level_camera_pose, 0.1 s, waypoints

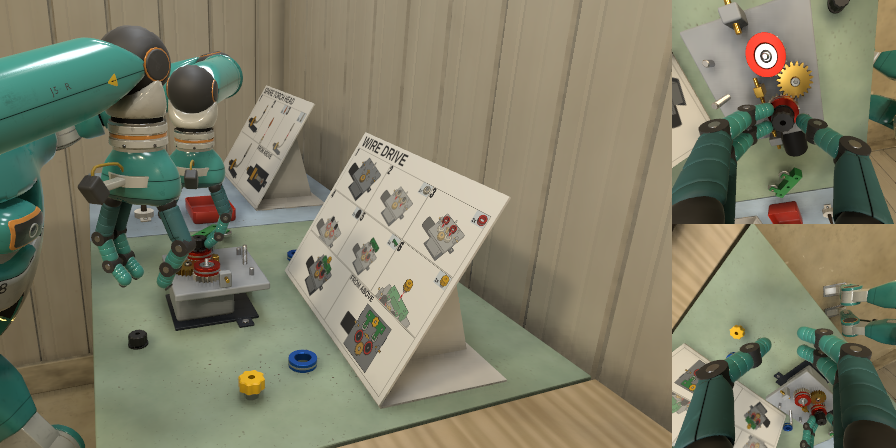R -207 277 592, -1 100 -1, -96 0 29, 28, tips 0 -23 146, 12 22 147, -12 22 147. L -210 331 850, -1 100 0, -100 -1 -10, 24, tips 0 22 145, 12 -19 146, -12 -20 147. Base. Camera 444, 1 33 94, 100 -4 0
R448569398499600499404500529028t500500500i500500500m500500500 L447583462499600500400499490024t500500500i500500500m500500500 B500500500

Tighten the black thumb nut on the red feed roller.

R448569398499600499404500529029t500499500m500501500 L447583463499600500430500428026i500499500m500498500
